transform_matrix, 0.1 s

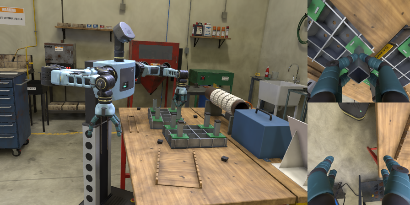R 274 -508 213, 0 0 -100, 91 41 0, 112, tips 19 -64 131, 19 64 131, -19 64 131, -19 -64 131. L 400 285 172, -2 -1 -100, 94 -34 -1, 0, tips 20 7 129, 19 -8 130, -19 -9 130, -19 10 130. Base. Camera 820 -1365 619, -34 91 -25, 93 37 6
right matrix: -0.408 0.913 -0.001 0.274 0.913 0.408 0.001 -0.508 0.002 -0.001 -1.000 0.213; gripper: 0.112; thumb: 0.019 -0.064 0.131; index: 0.019 0.064 0.131; middle: -0.019 0.064 0.131; ring: -0.019 -0.064 0.131
left matrix: 0.340 0.940 -0.018 0.400 0.940 -0.340 -0.012 0.285 -0.018 -0.013 -1.000 0.172; gripper: 0.000; thumb: 0.020 0.007 0.129; index: 0.019 -0.008 0.130; middle: -0.019 -0.009 0.130; ring: -0.019 0.010 0.130
base: 0.000 0.000 0.000

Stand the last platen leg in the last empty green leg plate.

right matrix: -0.408 0.913 -0.001 0.274 0.913 0.408 0.001 -0.508 0.001 -0.001 -1.000 0.213; thumb: 0.019 -0.065 0.131; index: 0.019 0.065 0.131
left matrix: 0.339 0.941 -0.020 0.400 0.940 -0.340 -0.020 0.284 -0.026 -0.012 -1.000 0.166; thumb: 0.018 -0.016 0.115; index: 0.020 0.028 0.102; middle: -0.018 0.027 0.102; ring: -0.018 -0.027 0.102
